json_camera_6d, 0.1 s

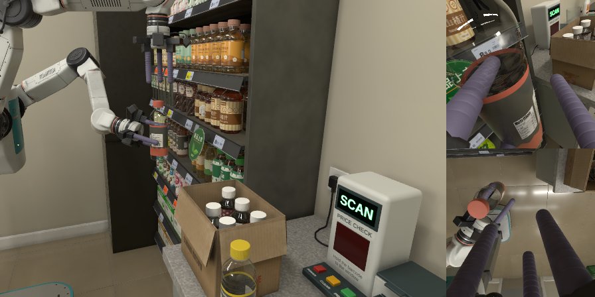R -199 -217 988, -2 97 26, 94 11 -33, 58. L -214 -32 1101, 93 28 -23, -30 25 -92, 74. Camera 523, 3 -96 -27
{"right": {"position": [-0.199, -0.217, 0.988], "rotation": [0.351, -0.234, 0.907, 0.936, 0.107, -0.335], "gripper": 0.058}, "left": {"position": [-0.214, -0.032, 1.101], "rotation": [0.201, -0.927, -0.317, -0.303, 0.249, -0.920], "gripper": 0.074}}

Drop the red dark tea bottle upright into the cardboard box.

{"right": {"position": [-0.200, -0.220, 0.993], "rotation": [0.351, -0.235, 0.906, 0.936, 0.120, -0.332], "gripper": 0.058}, "left": {"position": [-0.203, -0.038, 1.053], "rotation": [0.196, -0.926, -0.323, -0.380, 0.232, -0.896], "gripper": 0.066}}
